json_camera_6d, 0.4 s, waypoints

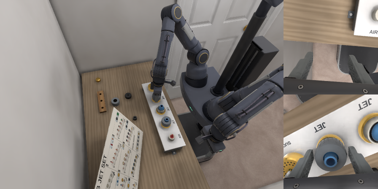R 98 8 1120, 0 61 80, -12 79 -60, 66. L 298 253 821, -8 62 78, -25 -77 59, 66. Base. Camera 1812, 0 -61 -79
{"right": {"position": [0.098, 0.008, 1.120], "rotation": [0.993, 0.097, -0.069, -0.119, 0.789, -0.602], "gripper": 0.066}, "left": {"position": [0.298, 0.253, 0.821], "rotation": [-0.964, 0.148, -0.223, -0.254, -0.768, 0.588], "gripper": 0.066}, "base": [0.000, 0.000, 0.000]}

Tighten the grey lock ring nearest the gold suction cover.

{"right": {"position": [0.098, 0.007, 1.120], "rotation": [0.688, -0.575, 0.442, 0.725, 0.550, -0.414], "gripper": 0.066}, "left": {"position": [0.298, 0.252, 0.821], "rotation": [-0.964, 0.147, -0.221, -0.252, -0.768, 0.589], "gripper": 0.066}, "base": [0.000, 0.000, 0.001]}
